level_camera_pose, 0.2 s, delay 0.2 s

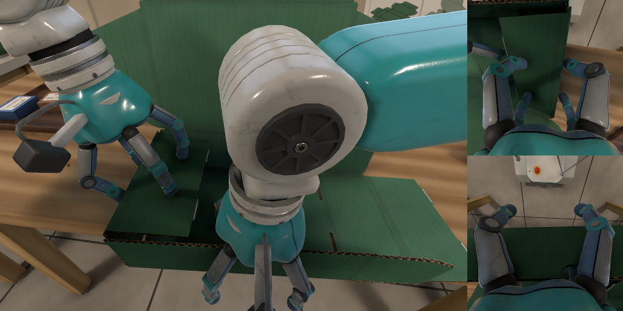R 26 278 124, 0 100 4, -65 -3 76, 109, tips 0 -61 123, 62 0 123, 0 61 123, -63 0 122. L -104 210 204, 26 97 -1, -71 18 -68, 75, tips 0 44 123, 44 0 123, 0 -44 123, -44 0 123. Base. Head 7 42. Camera 1050, 0 67 75, 100 0 0
R506569281500600504435497576109t500500500i500500500m500500500r500500500 L474553301526597499429518432075t500500500i500500500m500500500r500500500 B500500500 E500500

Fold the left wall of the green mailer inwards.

R507572281499600500435499576112t500499501i499500501m500502501r502500501 L475555302503600499426502433075m500499500
